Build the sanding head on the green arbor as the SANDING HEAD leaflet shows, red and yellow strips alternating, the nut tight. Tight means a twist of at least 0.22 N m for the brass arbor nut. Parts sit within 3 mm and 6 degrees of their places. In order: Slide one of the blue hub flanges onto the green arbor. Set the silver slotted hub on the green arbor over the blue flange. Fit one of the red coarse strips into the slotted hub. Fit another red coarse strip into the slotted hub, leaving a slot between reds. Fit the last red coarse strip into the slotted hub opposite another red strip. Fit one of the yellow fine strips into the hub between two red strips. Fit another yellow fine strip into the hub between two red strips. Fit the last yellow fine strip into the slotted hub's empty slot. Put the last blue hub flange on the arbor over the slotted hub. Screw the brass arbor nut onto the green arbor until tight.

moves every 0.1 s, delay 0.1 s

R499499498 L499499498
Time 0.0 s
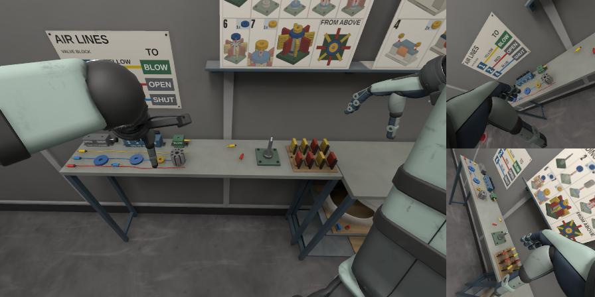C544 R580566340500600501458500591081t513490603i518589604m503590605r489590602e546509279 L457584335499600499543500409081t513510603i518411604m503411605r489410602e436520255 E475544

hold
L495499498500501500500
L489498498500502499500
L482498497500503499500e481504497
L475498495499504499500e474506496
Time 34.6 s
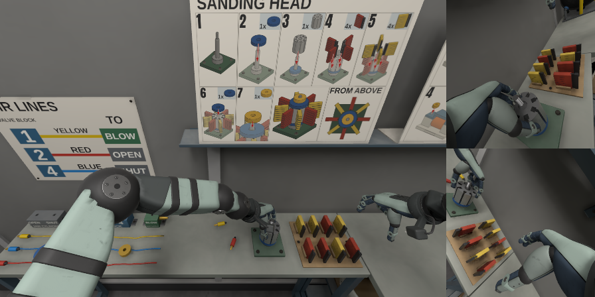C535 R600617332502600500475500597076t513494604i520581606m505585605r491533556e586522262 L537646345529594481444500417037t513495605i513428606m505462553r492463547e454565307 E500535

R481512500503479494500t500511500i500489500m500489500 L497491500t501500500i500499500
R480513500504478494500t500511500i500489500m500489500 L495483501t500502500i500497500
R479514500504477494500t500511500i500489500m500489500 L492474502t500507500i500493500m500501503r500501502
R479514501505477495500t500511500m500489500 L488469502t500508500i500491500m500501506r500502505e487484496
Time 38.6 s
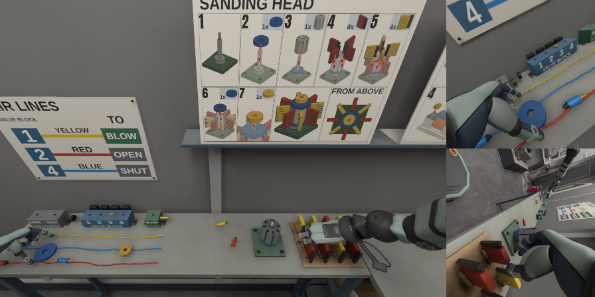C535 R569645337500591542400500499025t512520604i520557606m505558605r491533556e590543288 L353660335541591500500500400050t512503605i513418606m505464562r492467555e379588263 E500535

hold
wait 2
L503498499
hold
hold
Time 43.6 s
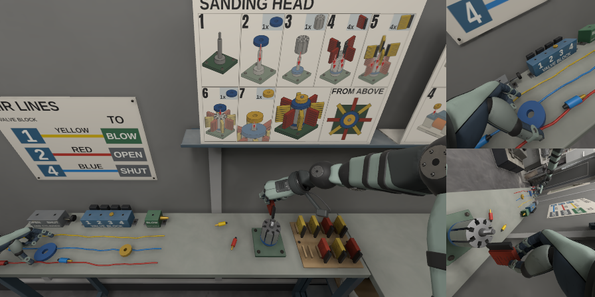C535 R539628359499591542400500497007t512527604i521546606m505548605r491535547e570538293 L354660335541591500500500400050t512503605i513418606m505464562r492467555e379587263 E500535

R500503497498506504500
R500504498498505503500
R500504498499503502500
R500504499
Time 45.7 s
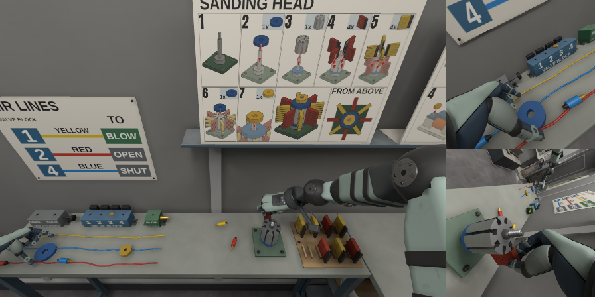C535 R538643359498592538400496502007t513527604i521546606m505548605r491536547e571548299 L354660335541591500500500400050t512503605i513418606m505464562r492467555e379587263 E500535

hold
Rt502513496i498492497m499495498
R501498499500499500500t501504499i499497499m500498499
R501492499t500499500i500501500m500501500
R501485499
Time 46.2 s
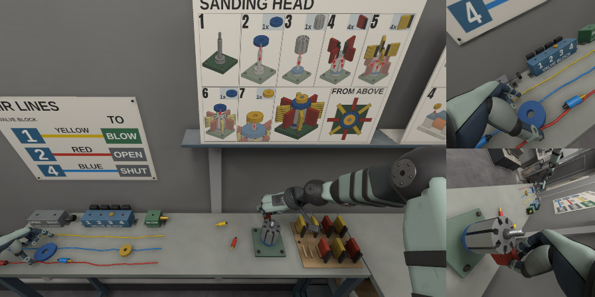C535 R538643359497593538400497502009t513526605i521547606m505548605r491536547e571548299 L354660335541591500500500400050t512503605i513418606m505464562r492467555e379587263 E500535

R500478499i500501500m500501500
R501474498t500499500i500501500m500501500
R505474496t500497500i500503500m500503500
R511477494499500500500t500494500i499507500m500506500r500499502
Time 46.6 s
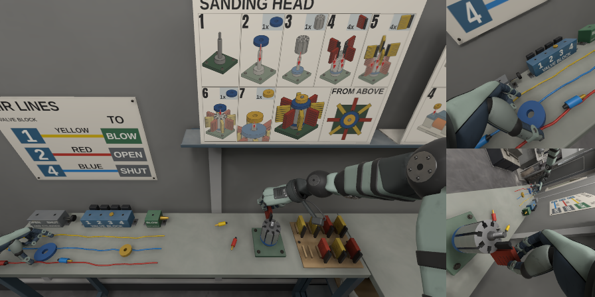C535 R538635359497592538400497502011t513525605i521548606m505549606r491536547e571543296 L354660335541591500500500400050t512503605i513418606m505464562r492467555e379587263 E500535

R520482490497500500500t500496500i499507499r500499504
R528488486496500500500t500499500r500499504
R537494482495499499500t500502500r500499505
R542500479494499499500r500499504
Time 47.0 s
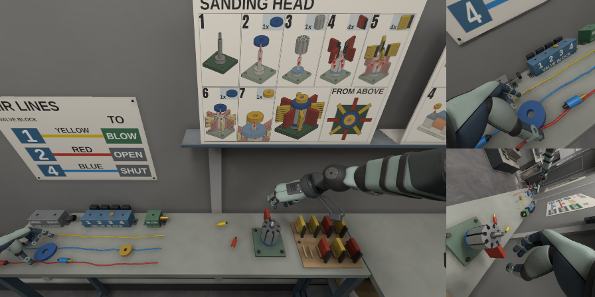C535 R547627354498594534400497502022t513521605i520555605m505555606r491535551e575537291 L354660335541591500500500400050t512503605i513418606m505464562r492467555e379587263 E500535

R544506477493499499500t500502500r500499503
R543512478493499499500i500499500
R541518479494499499500r500500501
R539523480494499499500r500500501
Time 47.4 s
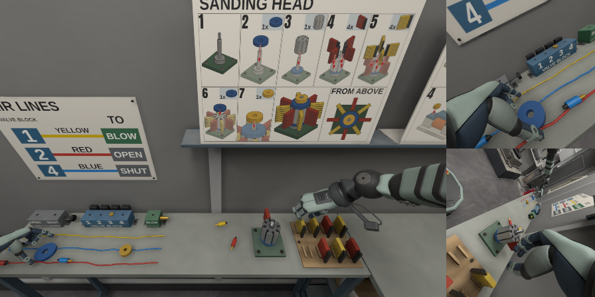C535 R563630346499597526400499501020t513523605i520556605m505555606r491534555e583538287 L354660335541591500500500400050t512503605i513418606m505464562r492467555e379587263 E500535

R534525483495499499500
R528525486496499500500
R519523489497500500500
R512519493
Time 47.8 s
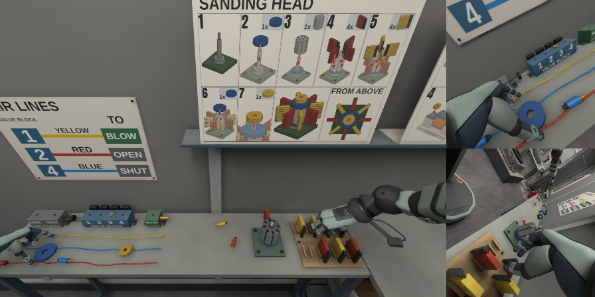C535 R578641338499598518400499499019t513523605i520555605m505555606r491534556e590545288 L353660335541591500500500400050t512503605i513418606m505464562r492467555e379587263 E500535

R506511496
hold
hold
hold
hold
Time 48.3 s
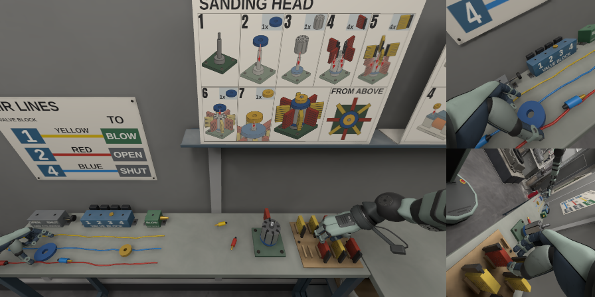C535 R581645337500598517400500499019t513523605i520555605m505555606r491534556e592548290 L353660335541591500500500400050t512503605i513418606m505464562r492467555e379587263 E500535

R501505500t500499500i500502500m500501500
R501512500t500497500i500503500m500503500
R501515499
R501514498
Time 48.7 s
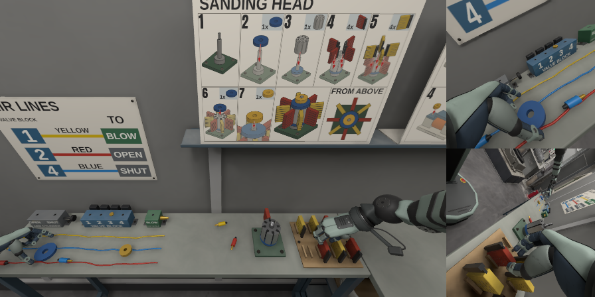C535 R581648337500598517400500499023t513522605i520557605m505557606r491534556e593550290 L353660335541591500500500400050t512503605i513418606m505464562r492467555e379587263 E500535

R501509498
hold
hold
hold
Rt500505500i500497500m500496500
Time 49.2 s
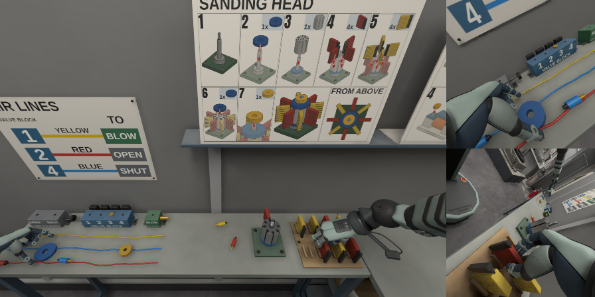C535 R581652337500598518400500500025t513520605i520558605m505558606r491534556e593553292 L353660335541591500500500400050t512503605i513418606m505464562r492467555e379587263 E500535

Rt500507500i500495500m500494500
Rm500494500
Rt500505500i500495500m500494500
Rt500505500i500495500m500494500
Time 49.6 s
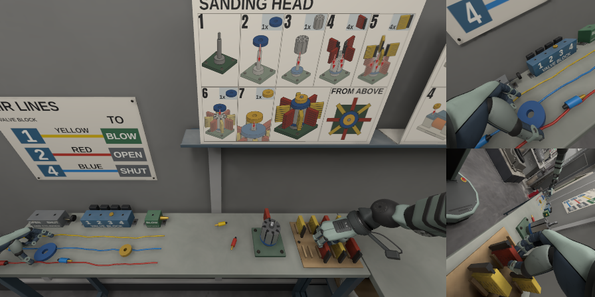C535 R581652337500598517400500499014t513527605i520553605m505552606r491534556e593553292 L353660335541591500500500400050t512503605i513418606m505464562r492467555e379587263 E500535

Rt500505500i500495500m500494500
Rt500500499i500495500m500499499
R500498499t500506498i499498499m500497498
R501489499t501513496i499497498m499495497r500500498e501493495
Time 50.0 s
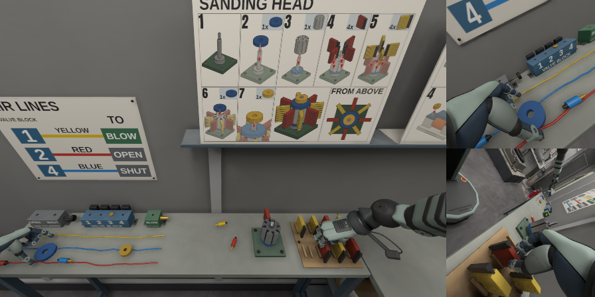C535 R581651337500598518400500499010t513527605i520549606m506549606r491534556e593553292 L353660335541591500500500400050t512503605i513418606m505464562r492467555e379587263 E500535

R501479500t502519493i499495497m499492496e500486491
R500469499500501500500t502517494i499493498r500500497e498480488
R499465499500502500500m500491496
R496466500500506500500i498492497r500500498
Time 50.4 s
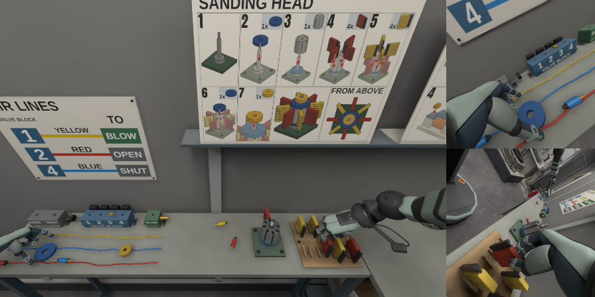C535 R580641337500598518400500501007t513530604i520550605m505549605r491534553e593547288 L353660335541591500500500400050t512503605i513418606m505464562r492467555e379587263 E500535

R493471502499511500500t501515494r500500498
R490478503499516500500r500500498
R488484503500520500500
R486487503500522500500r500500498
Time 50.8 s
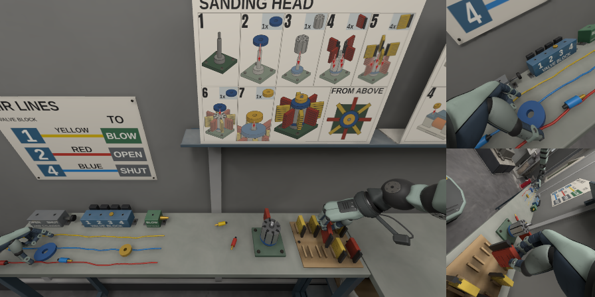C535 R577630338503599517402500519007t513529604i519549605m506549605r491534551e590537282 L353660335541591500500500400050t512503605i513418606m505464562r492467555e379587263 E500535

R485489504500523500500
R485491504500524500500
R485494504500524500500r500501498
R485496504500524500500
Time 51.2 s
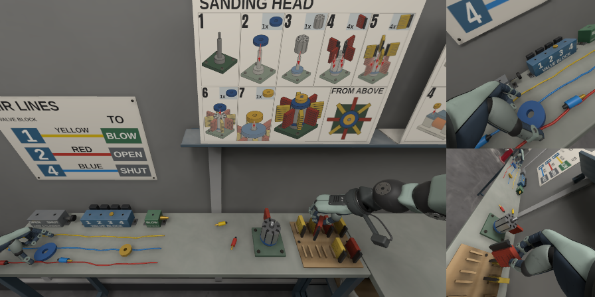C535 R571626340509599514414500552007t513529604i519549605m506549605r492534549e583529278 L354660335541591500500500400050t512503605i513418606m505464562r492467555e379587263 E500535

R485497504500524500500
R485499504500524500500
R486499504500524500500r500501499
R486499504500524500500
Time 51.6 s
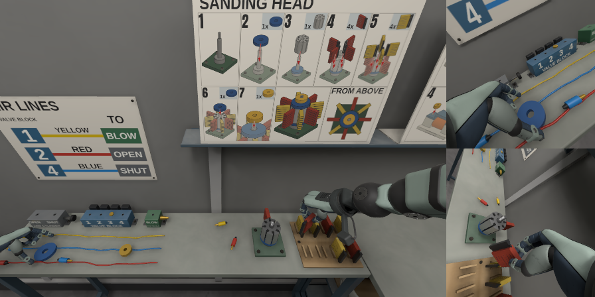C535 R564626342514599510438500578007t513529604i519549605m506549605r491535547e574524277 L354660335541591500500500400050t512503605i513418606m505464562r492467555e379587263 E500535

R486500504500524500500
R485500504500524500500
R486500504501523500500
R487501503501522500500
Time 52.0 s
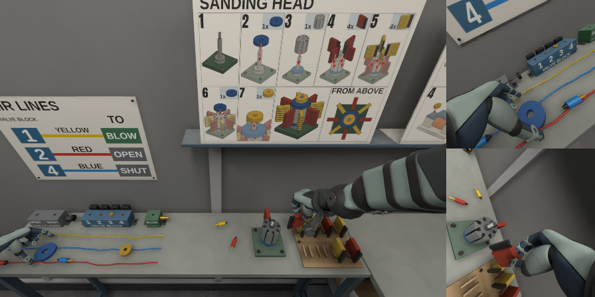C535 R558626344516598505469500595007t513529604i519549605m506549605r491536546e560522277 L354660335541591500500500400050t512503605i513418606m505464562r492467555e379587263 E500535

R489502503500520501500
R491504502500516501500
R494505501500511500500
hold
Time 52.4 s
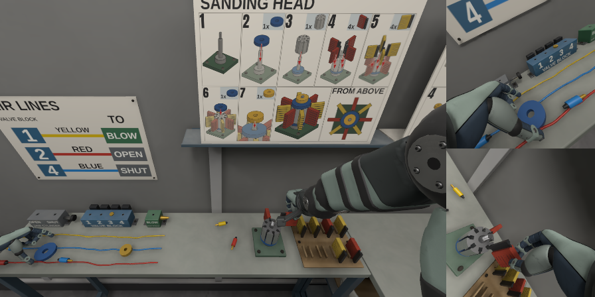C535 R553627346517599501495499600007t513529604i519549605m506549605r491536546e547523278 L354660335541591500500500400050t512503605i513418606m505464562r492467555e379587263 E500535

R500500500
hold
hold
R501500499
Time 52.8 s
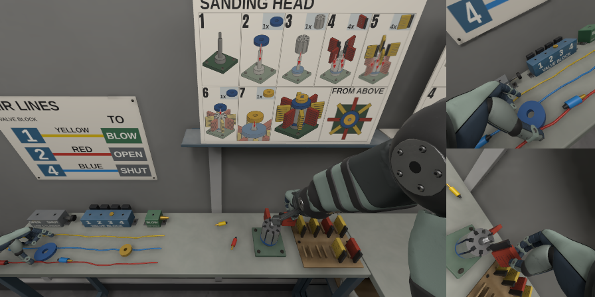C535 R553628346517599501497499600007t513529604i519549605m506549605r491536546e544523279 L354660335541591500500500400050t512503605i513418606m505464562r492467555e379587263 E500535

R502501498501498501500
R503503498502496501500
R503504498501496501500
R502504498
R501504498t500516495i500494498
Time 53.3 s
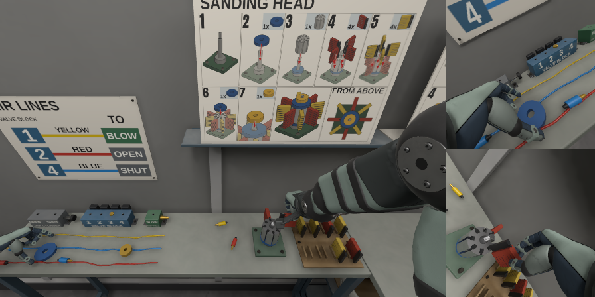C535 R553628346516599503493498600007t513529604i519549605m506549605r491536546e547524280 L354660335541591500500500400050t512503605i513418606m505464562r492467555e379587263 E500535

R501505499
R501504499
R501504499
hold
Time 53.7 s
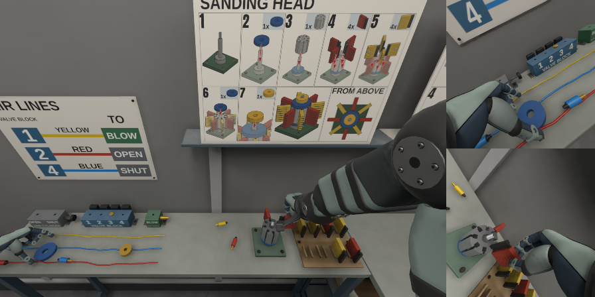C535 R554631346516599503492498600007t513529605i520549605m506549605r491536546e547525281 L354660335541591500500500400050t512503605i513418606m505464562r492467555e379587263 E500535

hold
hold
R501504499499501500500
R500510499498502500500
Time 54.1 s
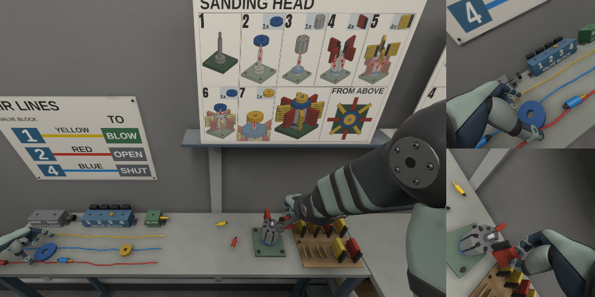C535 R554632346516599503493498600007t513529605i521549605m506549605r491536546e547525282 L354660335541591500500500400050t512503605i513418606m505464562r492467555e379587263 E500535

R500515499498502499500
R501517499
R501517499
R501515499
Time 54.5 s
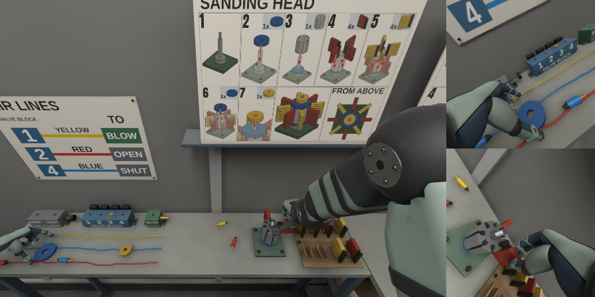C535 R553638346517599500495501600007t513529605i521549605m506549605r491536546e545529286 L354660335541591500500500400050t512503605i513418606m505464562r492467555e379587263 E500535

R501512499
R501508499
hold
hold
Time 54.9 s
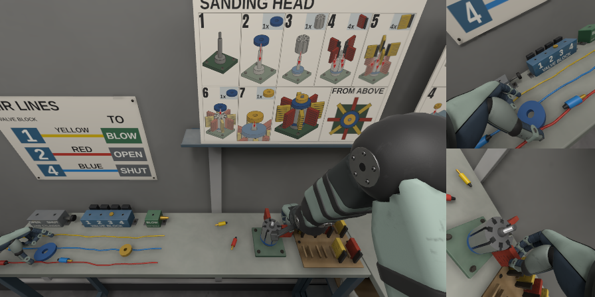C535 R553643346517599500495501600007t513529605i521549605m506549605r491536546e545532289 L354660335541591500500500400050t512503605i513418606m505464562r492467555e379587263 E500535

R501500499
hold
Rt501512496i499495499m499494498
Rt500504499i500498500m499498499
R501498499t500499500i500500499m500500499
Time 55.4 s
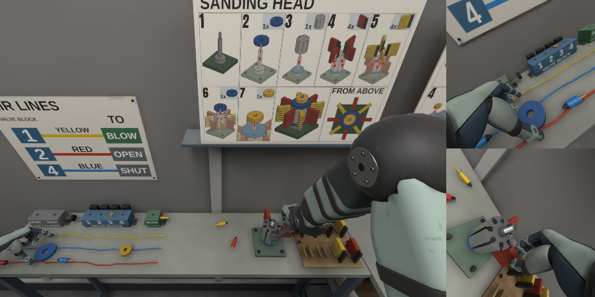C535 R553643346517599501495500600007t513529605i521550605m506549606r491536546e545533290 L354660335541591500500500400050t512503605i513418606m505464562r492467555e379587263 E500535

R501492499i500501500m500501500
R501484499i500501500
R501476499t500499500i500501500m500501500
R501473499500501501500t500497500i500503500m500503500
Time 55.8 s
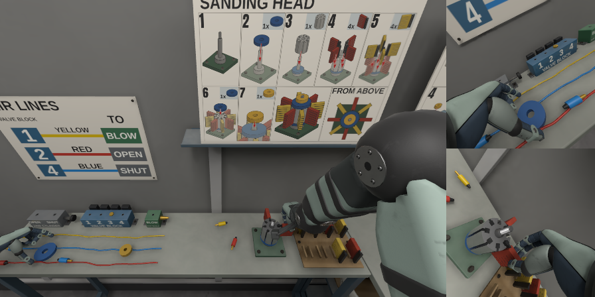C535 R553640346517599501495500600011t513527605i521551605m506551606r491536546e545530287 L354660335541591500500500400050t512503605i513418606m505464562r492467555e379587263 E500535

R503474500500504501500t500494500i500505500m500506500r500499503
R506477501500507502500t500496499i499504500m500504499r500499504
R511483503500511502500i499502500r500499504
R516490504500516503500t500500499m499500500r500499505
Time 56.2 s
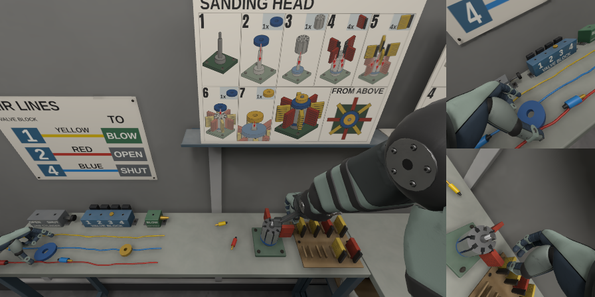C535 R554629346515599500500500600020t513523605i521555605m506555606r492535549e546524281 L354660335541591500500500400050t512503605i513418606m505464562r492467555e379587263 E500535

R519497505501521504500t500501500r500499504
R521501505501523505500r500499504
R522505505501524505500r500500502
R523506505502525505500
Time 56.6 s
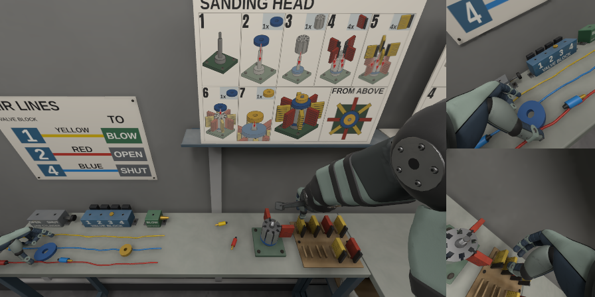C535 R561627348509600497528500596020t513523604i520556605m505555605r492534554e546525281 L354660335541591500500500400050t512503605i513418606m505464562r492467555e379587263 E500535

R523508505503525504500
R522509505503524504500
R521509505503524503500
R522509505503524503500
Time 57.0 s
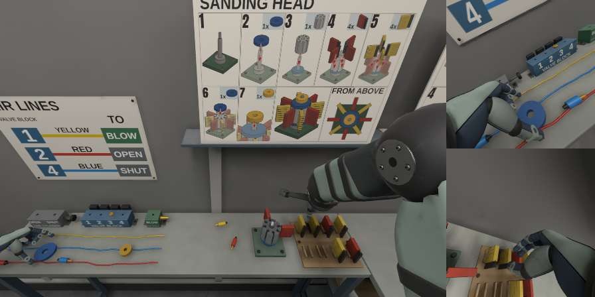C535 R570630351501600499560500580019t513524604i520556605m505555606r492534555e548529286 L354660335541591500500500400050t512503605i513418606m505464562r492467555e379587263 E500535

R522509505504524503500
R522509504504525503500
R521509504504525502500
R521509505505524502500
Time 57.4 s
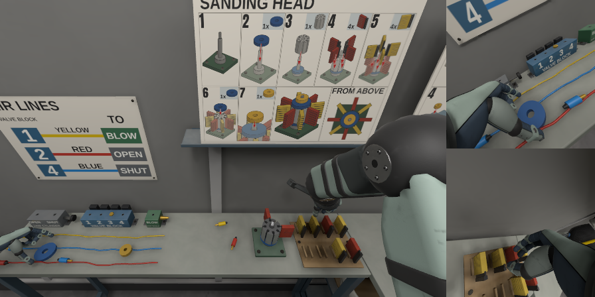C535 R579634354497600504584500554019t513524604i520556605m505555606r492534555e550534292 L354660335541591500500500400050t512503605i513418606m505464562r492467555e379587263 E500535

R521509505505524502500
R521510504505524501500
R518512503504521500500
R515513503504517500500
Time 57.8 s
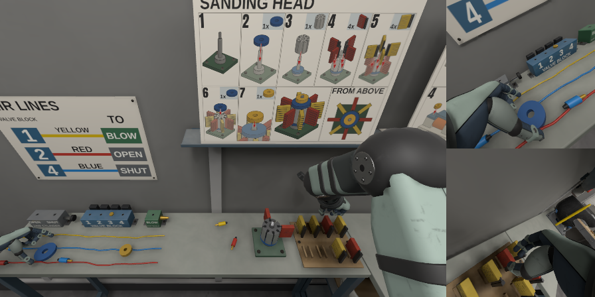C535 R586638356497599512597501525019t513524604i520556605m505555606r492534555e553541297 L354660335541591500500500400050t512503605i513418606m505464562r492467555e379587263 E500535

R511514502503512500500
R507513500502508500500
R503508499
hold
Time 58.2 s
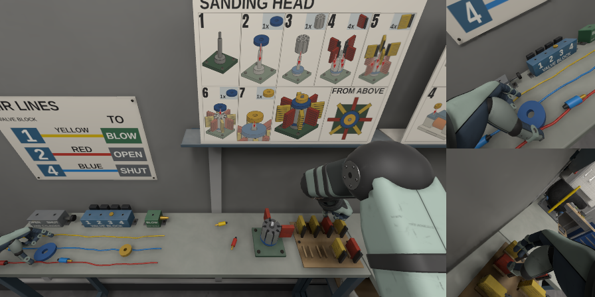C535 R592644358500599517600500502019t513524604i520556605m505555606r492534555e554548301 L354660335541591500500500400050t512503605i513418606m505464562r492467555e379587262 E500535

R501500499
hold
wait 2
R501505500500501500500t500497500i500502500m500503500
R502511500
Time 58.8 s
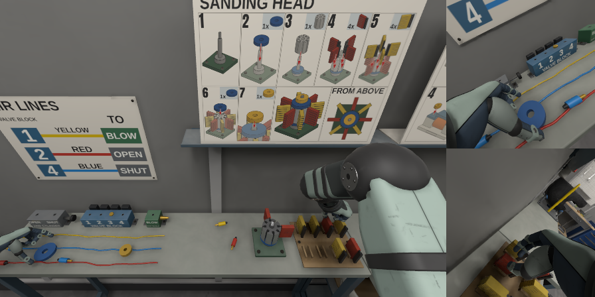C535 R592645358500598517600500501019t513524604i520556605m505555606r492534555e555549302 L354660335541591500500500400050t512503605i513418606m505464562r492467555e379587262 E500535

R502514500500501500500
R501513500
R501508499
hold
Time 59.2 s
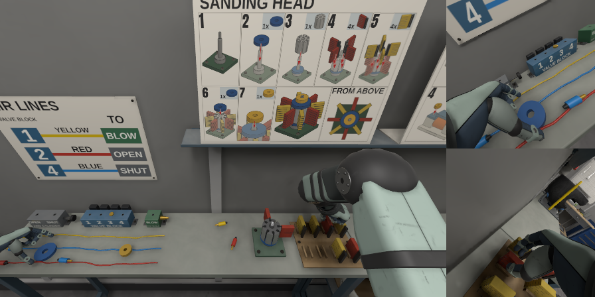C535 R592650358500599517600500499024t513521604i520557605m505558606r492534555e555553304 L354660335541591500500500400050t512503605i513418606m505464562r492467555e379587262 E500535

hold
hold
Rt500502500i500498500m500498500
Rt500505500i500495500m500494500
R500500499t500505500
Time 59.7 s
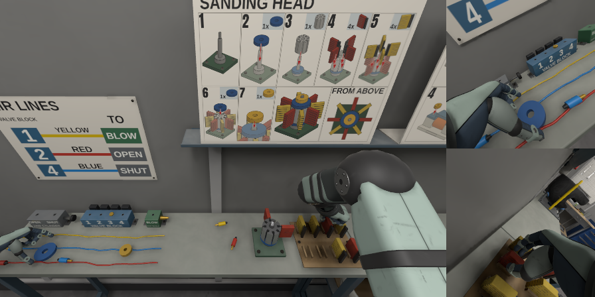C535 R592651358500598517600500499024t513521604i520557605m505558606r492534555e555554304 L354660335541591500500500400050t512503605i513418606m505464562r492467555e379587263 E500535

Rt500504500i500495500m500494500
Rt500504500i500495500m500494500
Rt500504500i500495500m500494500
Rt500504500i500495500m500494499
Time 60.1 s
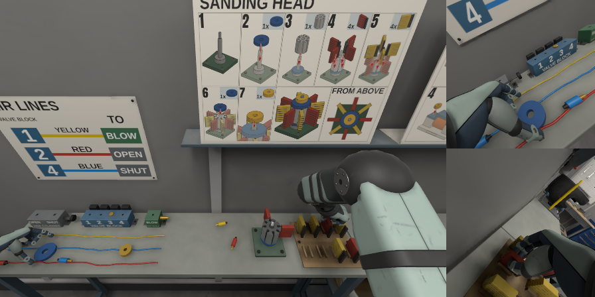C535 R592651358500598517600500499012t513526604i520551605m505550606r492534555e555554304 L354660335541591500500500400050t512503605i513418606m505464562r492467555e379587263 E500535

R501498499t500501500i500497500m500498499
R501489499t500507498i499497499m500496498
R501477499t501513496i499495498m500494497r500500498
R499466499500499500500t502517494i498494497m499492496
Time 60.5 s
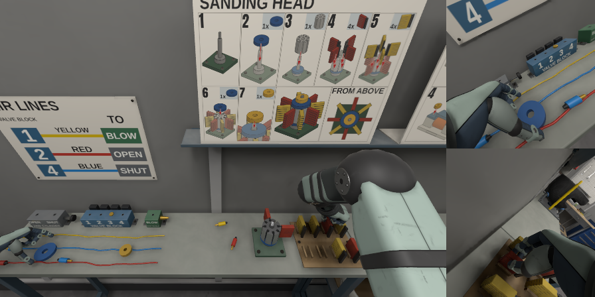C535 R592649358500599517600500499009t513526605i520548606m505548606r492534555e555552303 L354660335541591500500500400050t512503605i513418606m505464562r492467555e379587262 E500535

R496461498500496500500m499492496r500500498
R489461497500492500500t501517494i499492497m499491496r500500498
R482463495500487501500i499491497r500500498
R474467494500482501500r500500498
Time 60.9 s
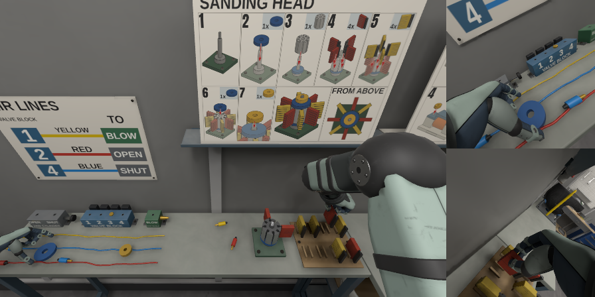C535 R590634358499598517600500505007t513528604i520548605m505548606r492534553e553541297 L354660335541591500500500400050t512503605i513418606m505464562r492467555e379587262 E500535

R468470494500477501500
R465473493500475500500r500500498
R465476492500474500500
R464482492500474501500
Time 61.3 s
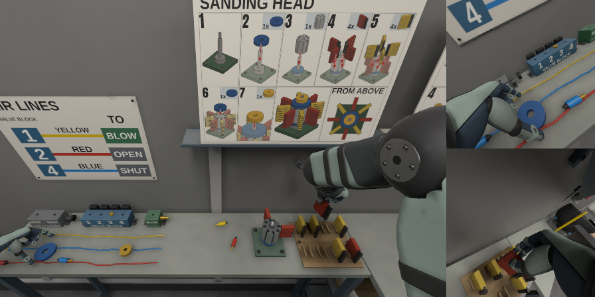C535 R577621355494598516593500536007t513528604i520548605m505548606r492534550e550528286 L354660335541591500500500400050t512503605i513418606m505464562r492467555e379587263 E500535

R464487492500475501500r500501498
R464492493500474501500
R464496493500474501500
R463499492500474501500
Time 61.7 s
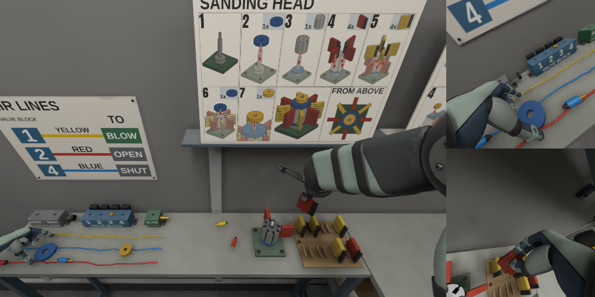C535 R561616352488599512573500568007t513528604i520548605m505548606r492535548e549521277 L354660335541591500500500400050t512503605i513418606m505464562r492467555e379587263 E500535

R464499492500474501500r500501499
R464499492501474501500
R464499492500475501500
R464500493500475501500
